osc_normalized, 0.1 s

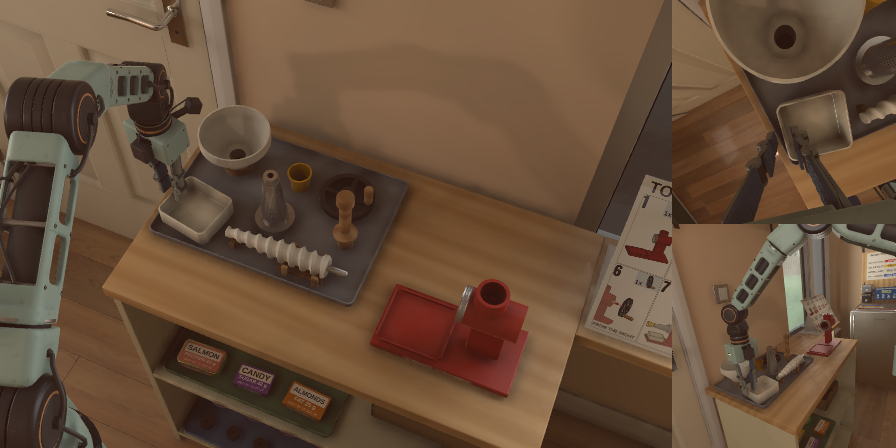R 476 404 63, 1 0 -100, 25 -97 0, 26. Base. Camera 73 -529 1346, 37 43 -83, 75 -66 0

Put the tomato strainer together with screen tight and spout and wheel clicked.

[-0.001, 0.001, -0.024, 0.000, 0.000, 0.000, 0.63, 0.000, 0.000, 0.000]
